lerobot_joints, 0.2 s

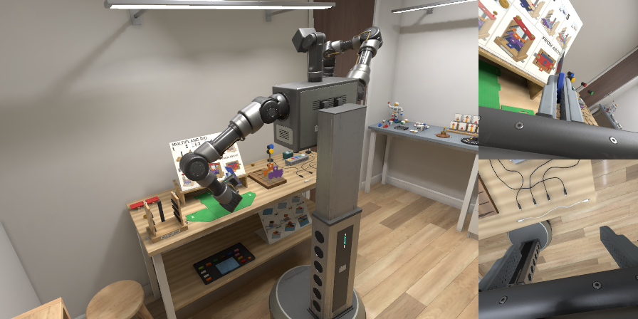R joints -20 133 23 109 -72 36 132, 427 -467 533, 0 0 -100, 0 -100 0, 110. L joints 2 68 -97 111 77 23 -101, 308 354 231, 88 -47 3, -41 -72 57, 6. Torso joints 918. Base. Camera -885 875 840, 83 -41 -37, -47 -88 -8
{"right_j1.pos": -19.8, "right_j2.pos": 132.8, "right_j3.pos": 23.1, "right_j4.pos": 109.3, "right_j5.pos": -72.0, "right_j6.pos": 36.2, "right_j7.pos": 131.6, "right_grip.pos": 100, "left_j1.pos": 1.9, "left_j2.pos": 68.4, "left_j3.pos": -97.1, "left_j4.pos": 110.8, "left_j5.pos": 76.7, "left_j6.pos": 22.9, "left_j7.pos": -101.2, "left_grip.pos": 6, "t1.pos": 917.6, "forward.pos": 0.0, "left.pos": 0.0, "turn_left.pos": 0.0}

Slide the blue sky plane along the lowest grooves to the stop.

{"right_j1.pos": -19.8, "right_j2.pos": 132.8, "right_j3.pos": 23.1, "right_j4.pos": 109.2, "right_j5.pos": -72.0, "right_j6.pos": 36.2, "right_j7.pos": 131.5, "right_grip.pos": 100, "left_j1.pos": -15.4, "left_j2.pos": 64.9, "left_j3.pos": -81.4, "left_j4.pos": 104.8, "left_j5.pos": 85.0, "left_j6.pos": 26.4, "left_j7.pos": -89.3, "left_grip.pos": 0, "t1.pos": 917.6, "forward.pos": 0.0, "left.pos": 0.0, "turn_left.pos": 0.0}
